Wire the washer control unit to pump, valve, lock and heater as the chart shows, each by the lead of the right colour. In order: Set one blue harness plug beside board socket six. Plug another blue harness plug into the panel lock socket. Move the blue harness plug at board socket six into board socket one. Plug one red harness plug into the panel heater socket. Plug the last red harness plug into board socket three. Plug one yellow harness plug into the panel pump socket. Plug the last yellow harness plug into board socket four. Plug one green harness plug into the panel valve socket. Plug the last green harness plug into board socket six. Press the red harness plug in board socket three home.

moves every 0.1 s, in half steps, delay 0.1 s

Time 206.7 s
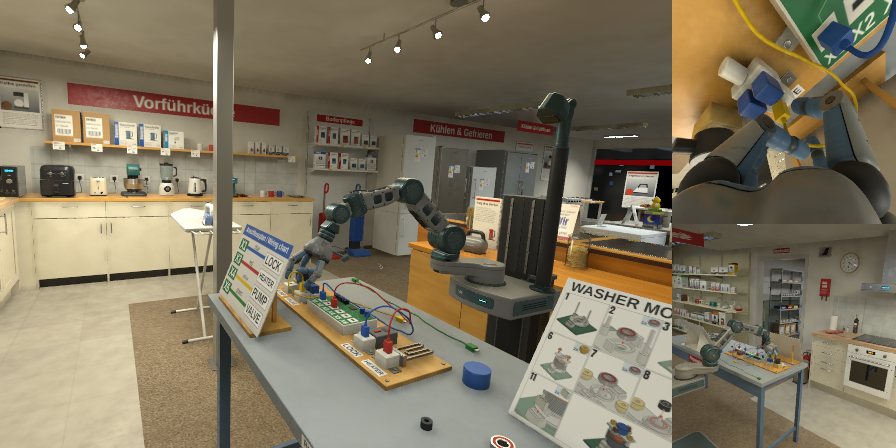C509 R477598564460589477423454455014t500529620i526500657m500562658r473500657e567519604

R500502500
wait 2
R499512498502500496500
R497522499505500493500
R497520499503500494500
hold
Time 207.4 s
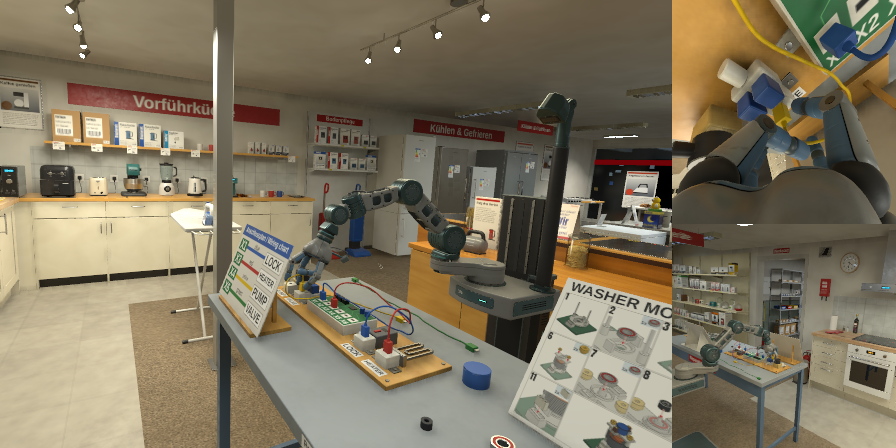C509 R476600564463590479422457455013t500530618i526500657m500562658r473500657e565521603

R504504502
R503504501
hold
Ri496500500r504500500
Ri487500498r513500498
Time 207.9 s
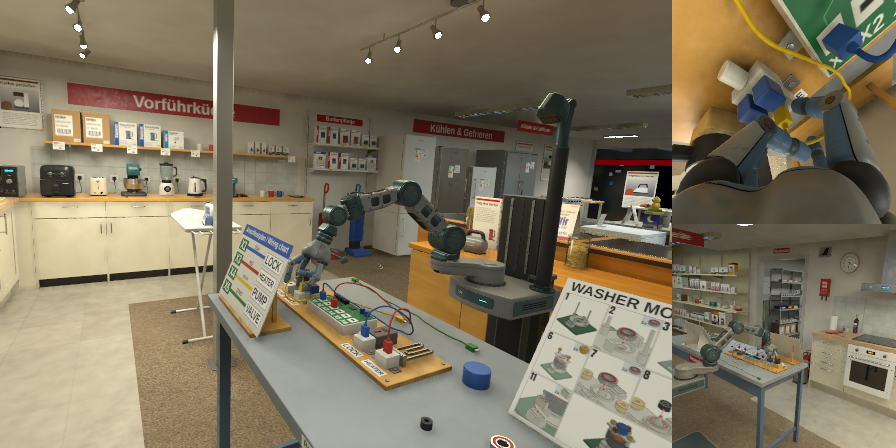C509 R476601564463590479422457455013t500530617i526500657m500562658r474500657e565521603

Ri480500491r520500491
Ri481500490r519500490
Ri481500489r519500489
Ri481500489r519500489
hold
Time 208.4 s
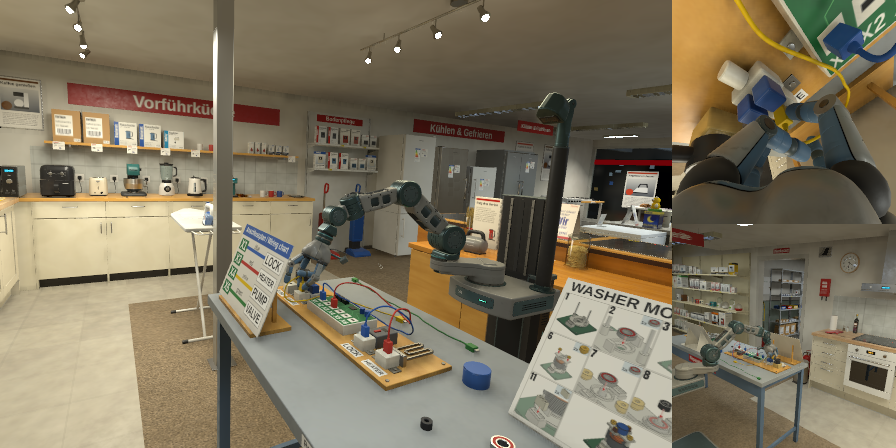C509 R476601564463590479422457455013t500530617i516500655m500562658r483500655e565521603

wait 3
R499500503496500498500
R497498506494500497500
R495498507493500495500
R496496509493500495500
R496496509494500497500
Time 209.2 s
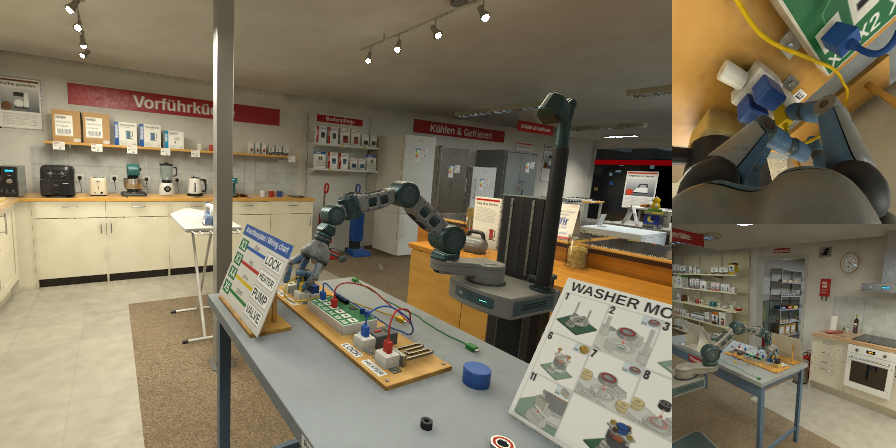C509 R476601564466591475421458456013t500530617i517500655m500562658r483500655e563522605

hold
hold
R499496503501502502500
R502494499504502502500
R502492499505500504500
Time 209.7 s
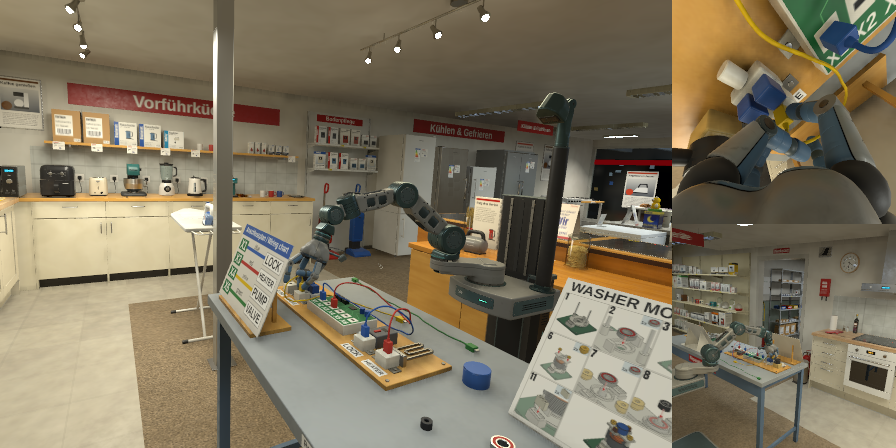C509 R476601564466591475420458456013t500530617i517500655m500562658r483500655e563522605

R502490499505500504500
R502490499
hold
hold
R500490500
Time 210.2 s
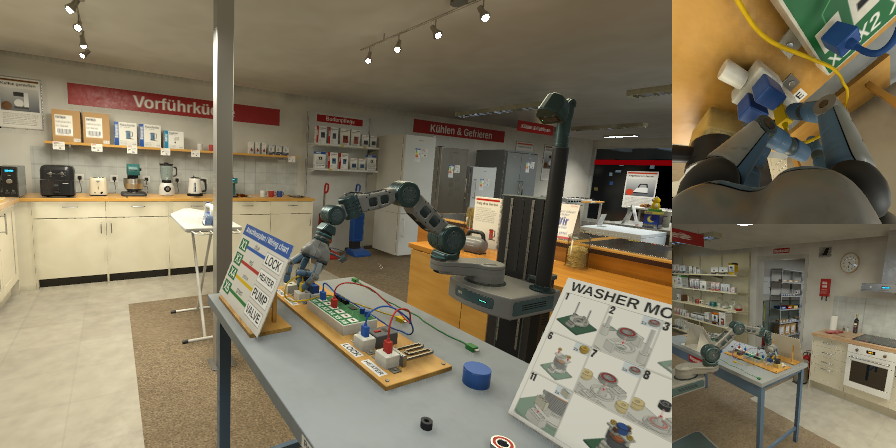C509 R476601564465591477421458456013t500530618i517500655m500562658r483500655e564522604

R502488499501500502500
R502486499504500502500
R504494500504500502500
hold
R503504501503500501500
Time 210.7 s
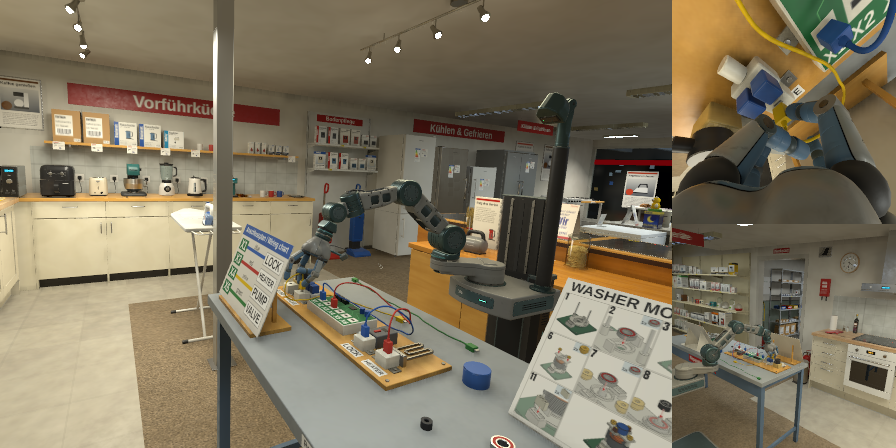C509 R476598564463590478422457455014t500529620i516500655m500562658r483500655e565520603

R500504500
hold
hold
hold
hold
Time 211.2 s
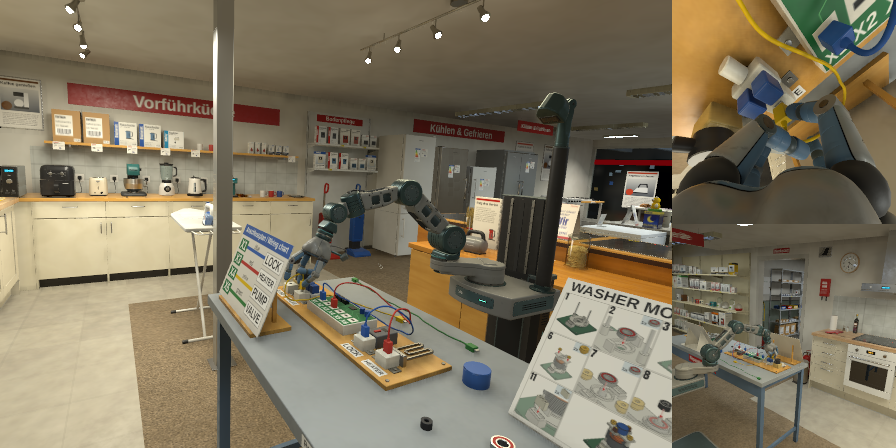C509 R476598564463590479422457454014t500529619i516500655m500562658r483500655e565520603

hold
hold
hold
hold
hold
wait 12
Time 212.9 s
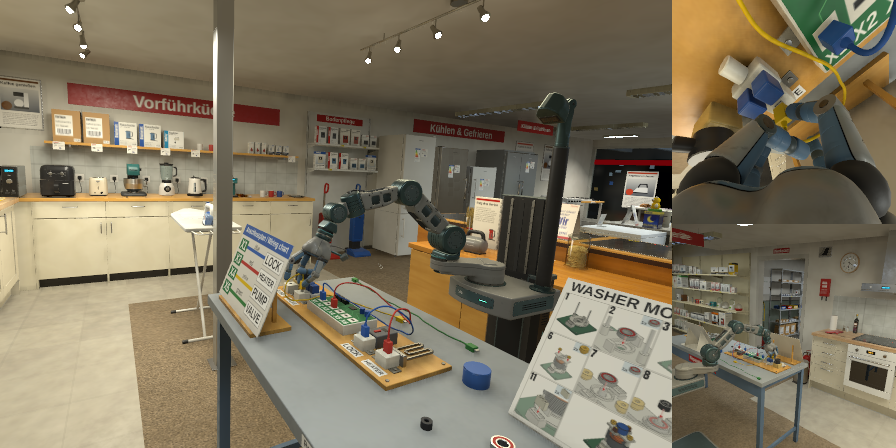C509 R476598564463590479422457454014t500529619i517500655m500562658r483500655e565520603

hold
hold
hold
hold
hold
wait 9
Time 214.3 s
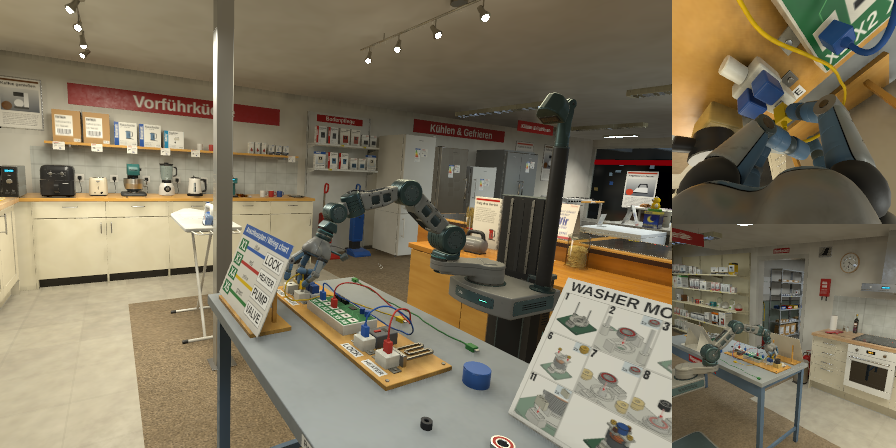C509 R476598564463590479422457454014t500529619i517500655m500562658r483500655e565520603

hold
hold
hold
hold
hold
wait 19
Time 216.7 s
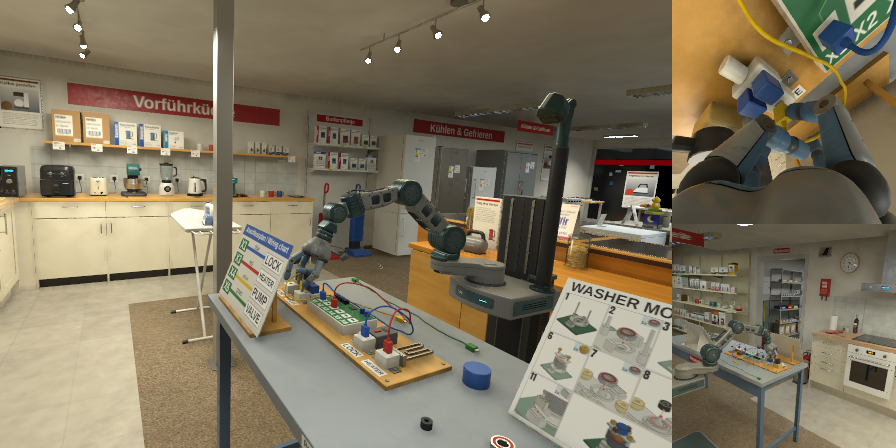C509 R476598564463590479422457454014t500529619i517500655m500562658r483500655e565520603

hold
hold
hold
hold
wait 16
R500502500
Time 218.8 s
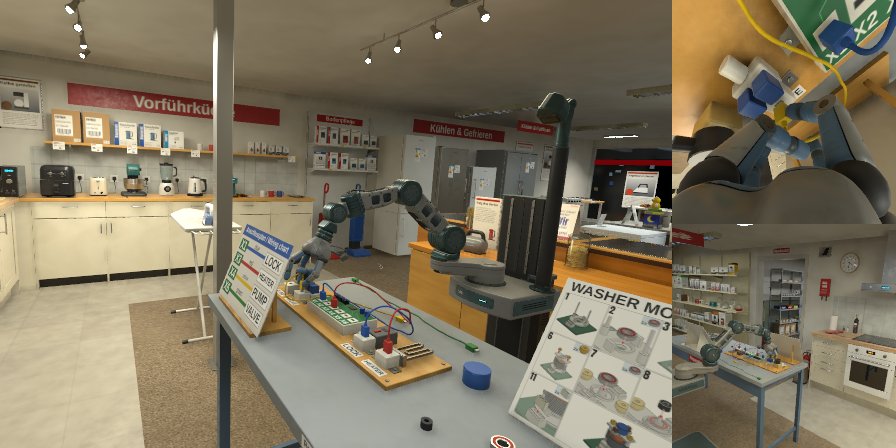C509 R476598564463590479422457454014t500529619i517500655m500562658r483500655e565520603

R498490501501500497500
R494478506502500496500
R484470521504500495500
R474472538506500494500
R463484556508502493500
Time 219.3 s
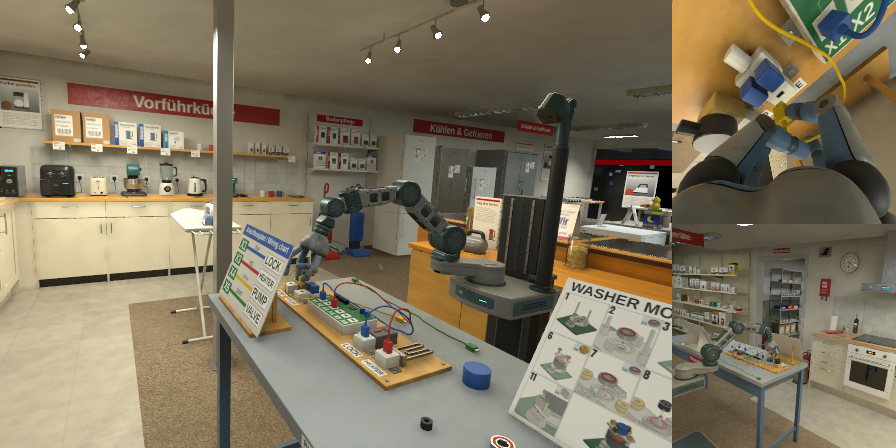C509 R473593568466592482421461453014t500529619i517500655m500562658r483500655e563522603

R456494564510502494500
R459502561510502494500
R465508551508500493500
R476516535506500494500
R486520520
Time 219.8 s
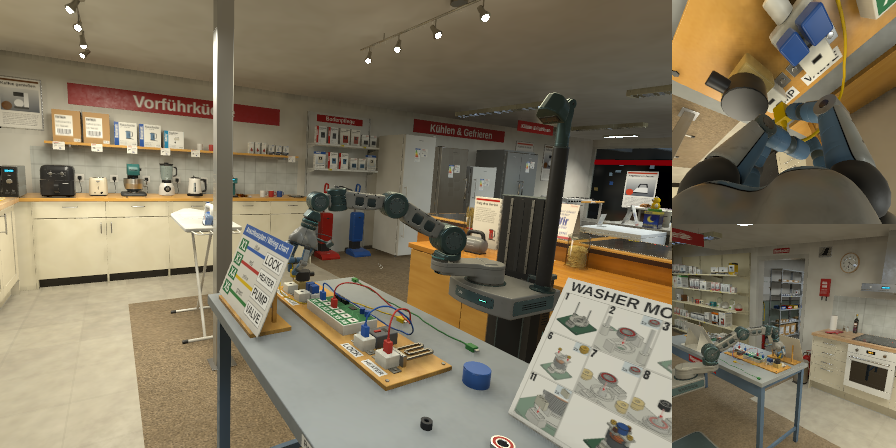C509 R464594582472595489418470452014t500529620i517500655m500562658r483500655e553535605

R494514506
hold
hold
hold
hold
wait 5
